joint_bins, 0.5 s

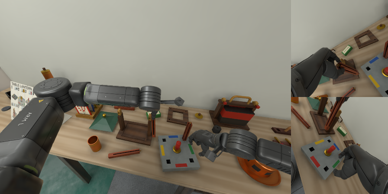R joints 77 61 -95 125 52 -49 39, 399 -167 142, 0 0 -100, 81 59 0, 27, tips 14 18 124, 15 77 125, 6 44 74, -10 40 66, -21 39 60. L joints 92 28 -91 113 53 -91 94, 469 56 253, 3 -2 -100, -99 -15 -3, 6, tips 16 -32 124, 17 -61 126, 7 -45 63, -10 -42 56, -22 -42 51. Torso joints 358. Base. Camera 80 16 664, 78 16 -61, 20 -98 0

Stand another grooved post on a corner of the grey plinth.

132 129 130 131 132 124 128 73 128 128 128 128 128 128 128 128 128 128 128 128 128 128 128 126 82 120 89 126 120 144 0 128 128 128 128 128 128 128 128 128 128 128 128 128 128 128 122 128 128 128
